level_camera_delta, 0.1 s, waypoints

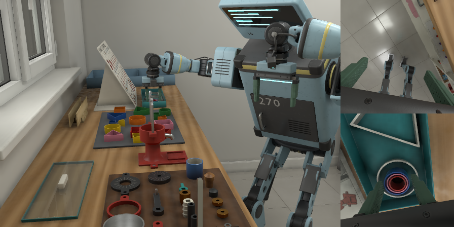R -97 444 1828, 0 100 2, 100 0 10, 53. L 326 277 1097, 0 100 0, -78 0 63, 110. Base. Camera 1328, -1 28 96, 100 2 0

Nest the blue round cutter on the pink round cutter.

R500500500500500500504 L500500500 B500500500
